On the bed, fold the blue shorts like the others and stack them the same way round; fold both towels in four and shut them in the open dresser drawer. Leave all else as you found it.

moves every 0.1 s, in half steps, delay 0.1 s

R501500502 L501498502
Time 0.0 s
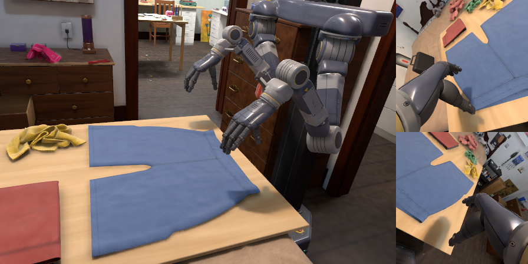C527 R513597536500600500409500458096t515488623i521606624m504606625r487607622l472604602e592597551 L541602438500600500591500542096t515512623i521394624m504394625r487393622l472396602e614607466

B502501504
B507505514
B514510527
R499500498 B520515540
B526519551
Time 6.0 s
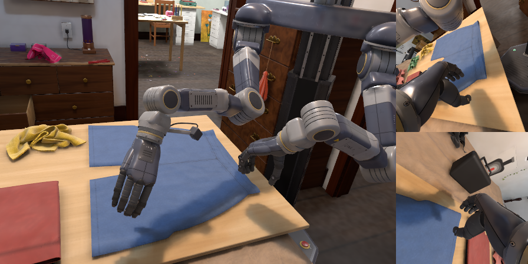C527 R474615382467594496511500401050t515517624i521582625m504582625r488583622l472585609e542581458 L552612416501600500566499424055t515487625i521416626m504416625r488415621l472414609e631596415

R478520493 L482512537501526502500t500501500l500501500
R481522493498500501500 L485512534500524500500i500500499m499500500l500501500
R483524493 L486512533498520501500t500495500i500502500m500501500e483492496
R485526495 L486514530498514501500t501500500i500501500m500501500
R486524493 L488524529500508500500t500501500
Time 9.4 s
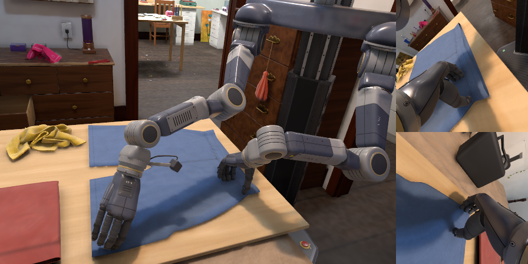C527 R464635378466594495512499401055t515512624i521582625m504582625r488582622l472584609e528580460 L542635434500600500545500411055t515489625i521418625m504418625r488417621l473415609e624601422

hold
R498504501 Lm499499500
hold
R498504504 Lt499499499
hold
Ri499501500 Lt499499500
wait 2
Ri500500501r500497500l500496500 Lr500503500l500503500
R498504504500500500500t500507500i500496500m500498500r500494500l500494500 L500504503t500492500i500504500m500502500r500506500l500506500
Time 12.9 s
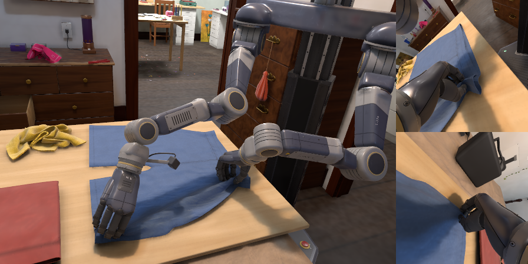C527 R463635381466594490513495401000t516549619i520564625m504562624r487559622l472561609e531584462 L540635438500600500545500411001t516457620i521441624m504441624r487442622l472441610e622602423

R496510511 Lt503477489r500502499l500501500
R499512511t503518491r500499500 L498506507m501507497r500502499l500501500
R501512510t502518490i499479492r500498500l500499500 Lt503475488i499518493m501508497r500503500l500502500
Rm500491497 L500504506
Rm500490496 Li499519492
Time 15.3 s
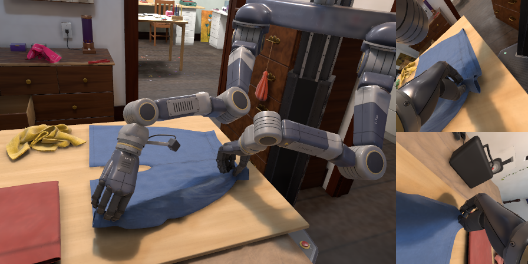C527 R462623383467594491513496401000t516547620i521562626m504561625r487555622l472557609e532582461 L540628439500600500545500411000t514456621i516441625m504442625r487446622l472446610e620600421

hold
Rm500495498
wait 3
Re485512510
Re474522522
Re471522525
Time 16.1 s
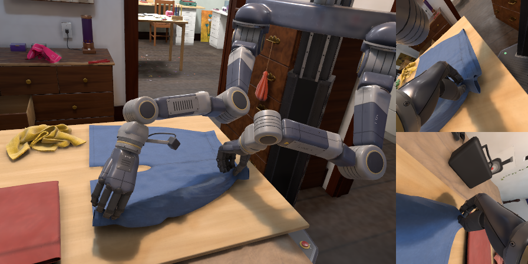C527 R462622383467594492513496401000t517547621i521562626m504560625r487554622l472557609e530585463 L540628439500600500545500411000t514456621i516441625m504442625r487446622l472446610e620600421

R501498502e470518523
Re470518523
Re470514523
Re468510525
Re467508523
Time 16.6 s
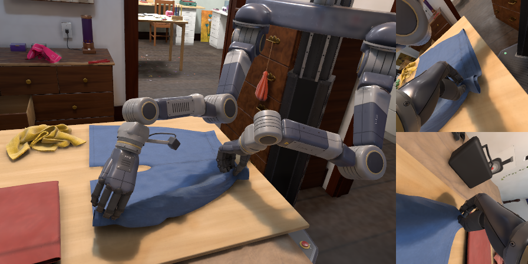C527 R462623383467594492513496401000t517547621i521562626m504560625r487554622l472557609e524589468 L540628439500600500545500411000t514456621i516441625m504442625r487446622l472446610e620600421

Re467506523
Re467504523
Re466500522
Re467498520
Re467494520
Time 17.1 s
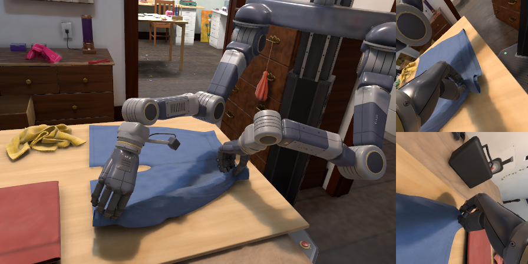C527 R462623383467594492513496401000t517547621i521562626m504560625r487554622l472557609e515591475 L540628439500600500545500411000t514456621i516441625m504442625r487446622l472446610e620600421

Re466492519
Re466490519
Re466486519
Re468484518
Re468482518
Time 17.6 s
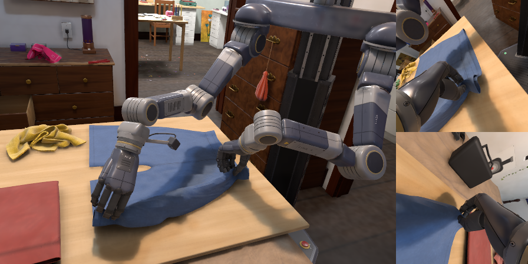C527 R462623383467594492513496401000t517547621i521562626m504560625r487554622l472557609e504589482 L540628439500600500545500411000t514456621i516441625m504442625r487446622l472446610e620600421

Re468480515
R501486504 L501494502501498502500
R501472507497498500500 L500488503503498500500
R499462511496500498500 L501484504504500502500
R499460514 L501484507504500502500
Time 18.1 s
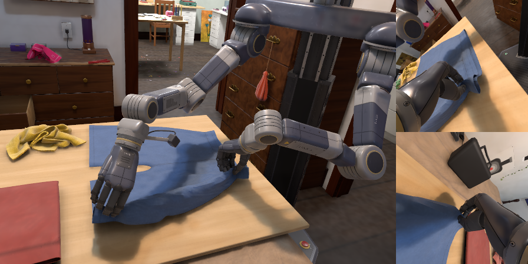C527 R461619384467594490514495401000t517547621i521562626m504560625r487554622l472557609e499587486 L539626440500600501546501411000t514456621i516441625m504442625r487446622l472446610e620600421

R497456515497500500500 L501484507504500502500
R496454520496500498500e485492513 L499482508504500502500
R496454522496500498500 L499482508505500503500
R494452526 L499480511507500502500
R494452529496500498500 L499480511507500502500
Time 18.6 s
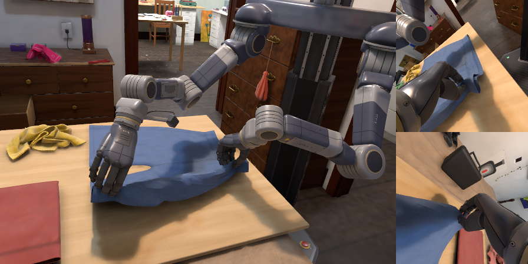C527 R460607389468594487513491401000t517547621i521562626m504560625r487554622l472557609e496586489 L539622442498600506546506411000t514456621i516441625m504442625r487446622l472446610e619599421

R492450533496500498500t500507498i499487496m501495498 L498480513504500502500
R490450538496500498500t500506498i499488496 L497480515504500502500
R490450540496500498500t500509496i499486495m500494497 L497478518507500502500
R487450546496500498500t501513494i499484494m500493497l501499500 L497478518507500502500
R485452550496500498500t502516492i499482493m500492496 L497480518505500503500
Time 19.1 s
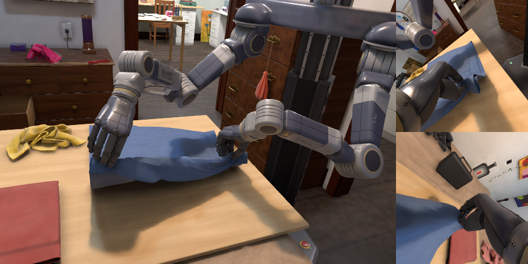C527 R457594399469594483513487402000t516547621i521562626m504560625r487554622l472557609e493586495 L537616446497599512545512412000t514456621i516441625m504442625r487446622l472446610e617599421

R486454554496500498500t502519490i499480492m501491496 L496480522505500503500
R484456558496500498500t503522488i500478491m501490495 L495480525507500502500
R483460563496500498500t503523487 L494482526
R481462567495500497500i499477491 L494482526504500502500
R481468570495500497500t502523487m500489495 L494482529504500502500
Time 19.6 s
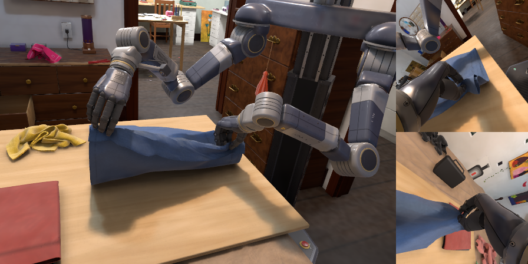C527 R452582415471593479513482402000t518548620i524562626m505560625r487554622l473556609e490586504 L535611452495598517545517412000t514456621i516441625m504442625r487446622l472446610e615598422

R478472572494500500500e490502540 L493484532504500502500
R478478575494500500500 L493486532
R477482578495500497500 L492488536
R477488578495500497500 L490490538501500502500
R476492579496500498500 L492492539
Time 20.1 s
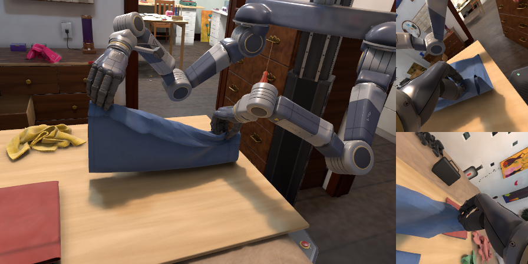C527 R445576435472592474513476404000t517548620i522563626m504560625r487554622l473556609e489588515 L532607462494598519545519413000t514456621i516441625m504442625r487446622l472446610e611598424

R476500579496500498500 L492496539500498500500
R476506579495500497500 L492498539e483492502
R477512578493500498500 L490500540497500500500
R477516578494500500500 L490502540496500498500
R478522575496500498500 L490504540494500500500
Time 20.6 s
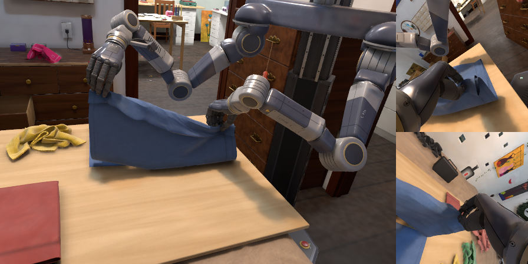C527 R439577455474591469513471405000t517548620i522563626m504560625r487554622l473556609e491592523 L529607471494598518545519413000t514456621i516441625m504442625r487446622l472446610e607597425

R479528571495500497500 L490508540493500498500
R482532568496500498500 L492510539493500498500
R483536565496500498500 L492512536490500498500
R483538560496500498500 L492514536490500498500
R483542557496500498500t502518491i498479492m500491496 L492516536490500498500
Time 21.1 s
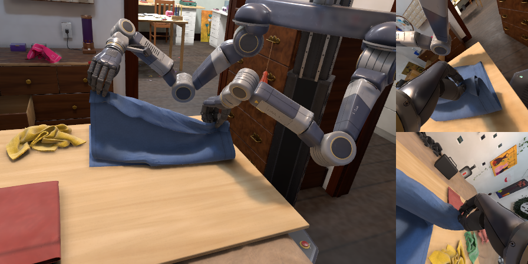C527 R432587476476590464512466407000t517548620i522563626m504560625r487554622l473556609e496597532 L525610483497599510545510411000t514456621i516441625m504442625r487446622l472446610e600594428

R485544553494500500500t500511495i499484494m500493497 L492518533489498496500
R487546549496500498500t500505498i499487496m500495498e516510521 L492520531489498496500
R490548543496500498500e512506526 L494522529489500496500
R492548539496500498500t500506498e513506521 L494522526487500498500
R490548535496500498500e510506512 L495522525487500498500
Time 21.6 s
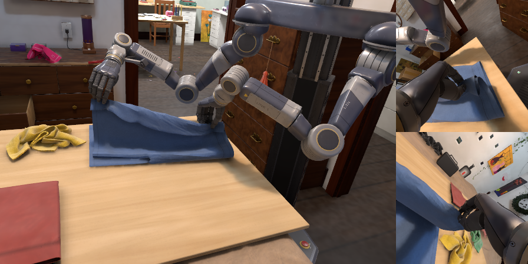C527 R428600489477589460512461409000t517547621i521562626m504559625r487554622l473556609e500600537 L523616491501600499546499411000t514456621i516441625m504442625r487446622l472446610e593592432

R492548531496500498500 L497522521487500498500
R494548526496500498500 L497522518487500498500
R496546522497500500500 L497522518489500496500
R497544518497502500500 L497522515489500496500
R499542517497502500500 L499520514487500498500
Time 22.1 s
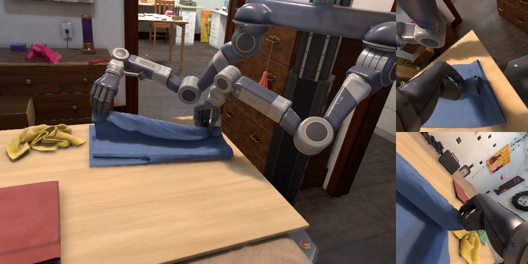C527 R425614496478587456511458410000t517547621i521562626m504559625r487554622l473556609e503601539 L521623496505599487545487412000t514456622i516441625m504442625r487446622l472446610e588590436

R499540514497500500500 L499520511487500498500
R499538511497500500500 L499518508489500496500
R499534508497500500500 L499518508492500497500
R500532506497500500500 L501516507493500498500
R501520504 L501510504494500500500
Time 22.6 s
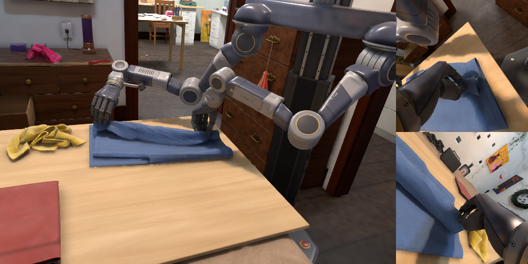C527 R424625499479586454510455411000t517547621i521562626m504559625r487554622l473556609e503602539 L520628498508597477544476414000t514456622i516441625m504442625r487446622l472446610e584588440

hold
L503500500
hold
hold
hold
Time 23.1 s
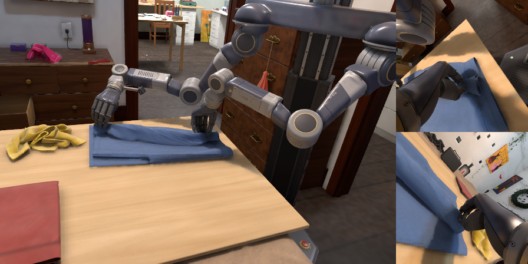C527 R424627500479586454510455411000t517547621i521562626m504559625r487554622l473556609e503602539 L520629499508597476544475414000t514456622i516441625m504442625r487446622l472446610e584588441

hold
R502496499
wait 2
R503498500
hold
R501502502 L503500503497500500500
R501508504 L502506506493500498500
R501512507 L499510508490498498500
R501510507 L499508508489498496500
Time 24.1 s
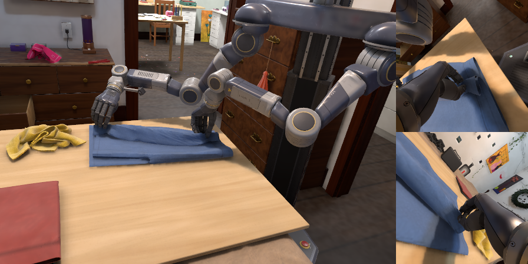C527 R424629500479586454510455411000t517547621i521562626m504559625r487554622l473556609e503602539 L520630499509596472544471415000t514456622i516441625m504442625r487446622l472446610e583587441

R500506506t500503499i500489497m501496499 L499506508492500497500t505478489i504519493m500508496
R500502506t499501500i500491497m501497499 L500504506t503485493i504515495m500506497
R501500507t499500500 L501502504t502487495i502514496m500505498r500501500
R501500507t499496501i499494498m500498499r500502500l499502500 L501500504498500501500t500494498i500509497m501503499r500498500l500497500
R500500506t498490502i499499498m500502499r500506500l499507500 L501500507t499505501i500501499m501498500r500493500l501494500
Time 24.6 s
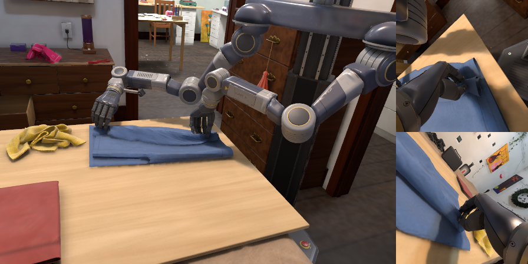C527 R424631502479586454510455411000t517544622i521560626m504558625r487554622l473556609e503601539 L519632501511594468544466417001t516458622i521442626m504442625r487446622l472445610e580586445

R500498506t498488502i500502499m500503500r500508500l500507500 L501500507t499510502i500497499m500496500r500492500l500494500
R501498504t498487501i500506500m500506500r500508500l500508500 Lt499513502i500494500m500494500r500492500l500494499
R501498504t499491501 L501498504t500511501i500493500m500495500r500494500l500494500
R502498506t500494500i500505500m500505500r500505500l500506500 L501498507t500507500i500494500m500495500r500494500l500492500
R501498507i500503500 L501500507l500493500
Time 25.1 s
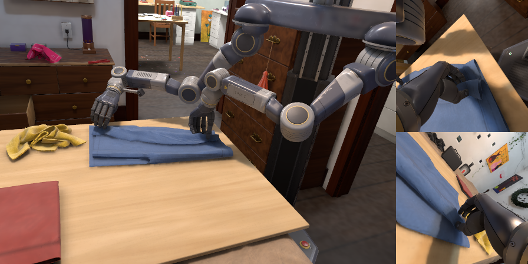C527 R423631503479586454510455411020t515529624i521564625m504564625r487564622l472566609e502601540 L519632502511594467544466417020t515471624i521436625m504436625r487436622l473436609e580585446

R501500507t500496500i500504500m500505500r500505500l500505500 L500500506t500504500i500496500m500495500r500495500l500493500
R501498507 L501498507
R501496507t500497500i500503500m500503500r500503500l500503500 L499498508i500497500m500497500r500497500
R499496508503500500500 L499498508503500500500
R499498511507500502500t500498500m500501500r500502500 L499498511t500502500m500499500r500499500l500499500
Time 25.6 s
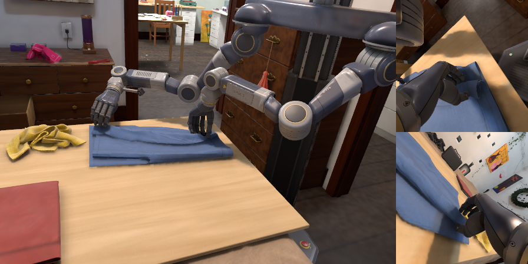C527 R422631505479586454510455411030t515524624i521570625m504570625r487570622l472572609e502600540 L518632504511594468544466417030t515476624i521430625m504430625r487430622l473428609e579585447

R499498511508500503500l500501500 L499500514503500500500i500499500m500499500
R499498514508500503500t500498500i500501500m500502500l500502500 L497500515504500502500i500499500m500498500r500499500l500498500
R497498515507500502500 L497498515
R497496515507500502500i500502500r500501499 L499498517501500502500t500501500i500499500r500498500l500498500
R499498517508500503500 L497498518503500503500i500499500
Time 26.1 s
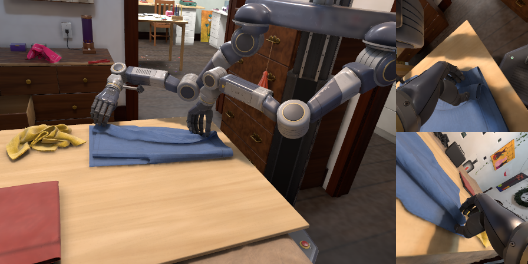C527 R421631509477589461511462408035t514522624i521571625m504572625r487572622l472574609e501599542 L517632509510595470544469416034t515477624i521429625m504428625r487428622l473426609e578585450

R497498518508500503500t501499500m500501500r500502500l500501500 L496498517504500502500t500502500i500498500m500499500
R497496518507500502500 L497498518
R497496518507500502500t500498500i500501500m500502500r500502500l500502500 L496498520504500502500m500498500r500499500l500499500
R497498518507500502500m500501500 L497498518i500499500
R497498515508500503500t500498500i500502500m500501500 L499498517503500500500t501502500i500499500r500498500l500498500
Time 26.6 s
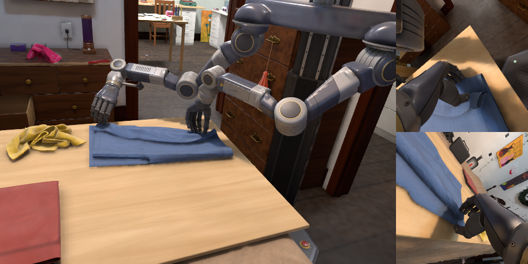C527 R419631514475591467512469406038t515521624i521573625m504574625r487574621l472576609e500597544 L515632514509596473544472415037t514479624i521427625m504426625r487426622l473425609e577584453

R497498515508500503500i500501500 L497498518504500502500
R497496515508500503500 L497496515504500502500
R499492514508500503500 L498494513505500503500e496494501
R498486513508500503500 L498490513508500503500
R498482513511500504500 L498486513508500503500
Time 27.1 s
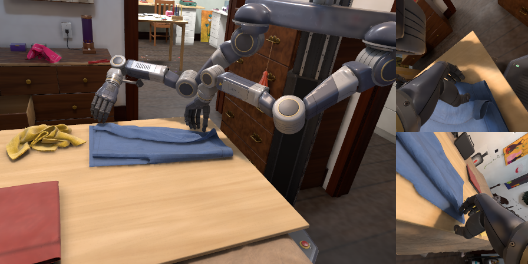C527 R418630519472593475513477403040t515519624i521574625m504574625r487574621l472576609e499596545 L514630518507597478545477414040t515481624i521426625m504426625r487425622l473423609e576584454

R499478511511500504500 L499482514508500503500
R500474513511500504500 L499478514508500503500
R500470513511500504500e496490514 L499476511508500503500
R499468511511500504500 L498474510508500503500
R498472510508500503500 L499478508508500503500
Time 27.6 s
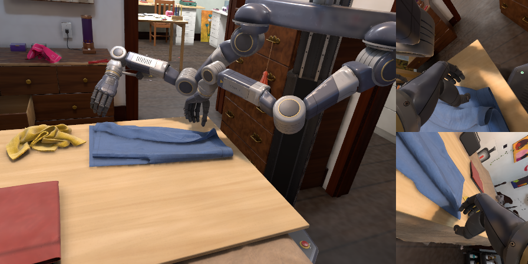C527 R417623522469594485513489402040t515519624i521574625m504574625r487574621l472576609e499594548 L513625522504599486545486412040t515481624i521426625m504426625r487425622l473423609e576583453

R501484504 L501488504
hold
R503498500
L504498502
R504496499 L506496498
R511492498 L511490485503496500500
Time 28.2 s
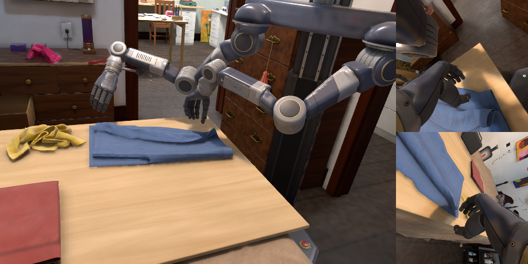C527 R417621523468594486513490401040t515519624i521574625m504574625r487574621l472576609e498594548 L513623522504599488545488412040t515481624i521426625m504426625r487425622l473423609e576584453

R517490496 L515484474504490502500
R520486493 L518478469504488502500
R522484494 L520476465504488502500
R523484493 L523474462504488502500
R525484492 L524474461504486502500
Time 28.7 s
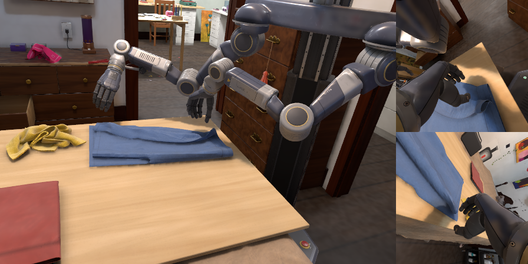C527 R421618521468594486513490401040t515519624i521574625m504574625r487574621l472576609e501597548 L516618514503600493554492416040t515481624i521426625m504426625r487425622l473423609e582588444

R525482492 L524474458504484502500
R528482492 L526476456505484503500
R532482491 L526478454505482503500
R533482490 L529482454505482503500e536516469
R533482490 L530486453504480502500
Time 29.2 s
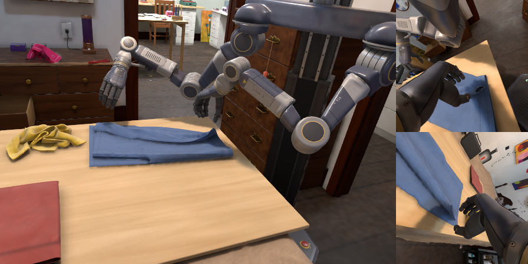C527 R428614519468594486514490401040t515519624i521574625m504574625r487574621l472576609e505601547 L523612502501600498567498425040t515481624i521426625m504426625r487425622l473423609e592593435

R535482488 L530492453503478500500
R536484487 L532496454500476500500
R538488486 L534498454500474500500
R541492486502500499500 L536498453500472500500
R542494485503500497500t500497500i500502500m500503500r500503500l500503500 L538498452499472498500
